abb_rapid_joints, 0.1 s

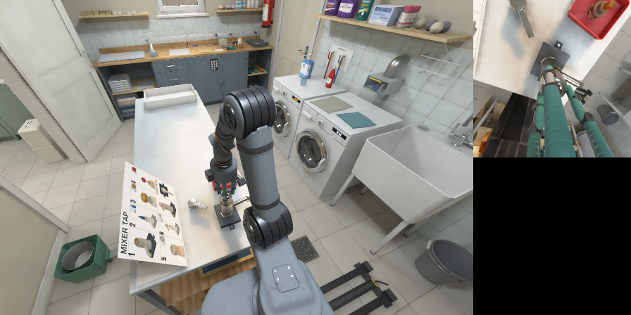R joints 8 -16 16 132 -9 36 -71, 480 16 1024, 0 0 -100, 94 -34 0, 54. Torso joints 857. Base. Camera 17 140 1696, 68 -26 -69, -35 -94 0
MoveAbsJ [7.6,-15.6,16.4,132.2,-9.2,36.2,-71.4], vmax, fine, tool0;
g_MoveTo 54.2;
Set_torso [857.4];
Set_base [0.0,0.0,0.0];

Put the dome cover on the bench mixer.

MoveAbsJ [6.7,-14.1,17.2,132.7,-8.8,34.7,-65.5], vmax, fine, tool0;
g_MoveTo 45.8;
Set_base [0.0,0.1,0.0];
